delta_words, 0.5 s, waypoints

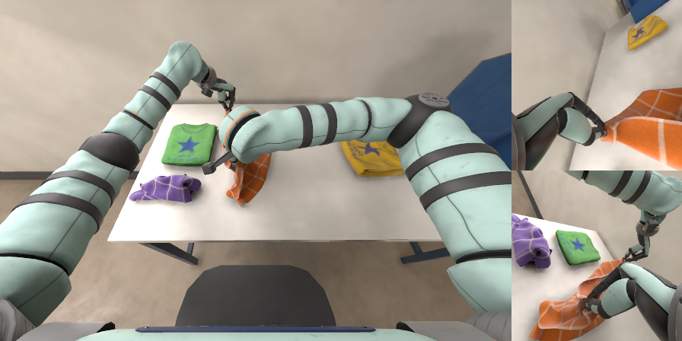R -62 371 292, 0 100 0, -38 0 92, 0, tips 12 30 104, 15 39 104, 5 38 53. L -96 370 534, 0 100 0, -74 0 -67, 0, tips 11 -33 104, 14 -43 104, 5 -38 53. Base. Head 0 48. Camera 565, 0 82 58, 100 0 0

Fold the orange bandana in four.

R right 44 up 46 ccw 6t503519492i504482490m500500500 L right 4 up 46 near 9 tipaway 0t507468481i507529480m500500500 B500500500
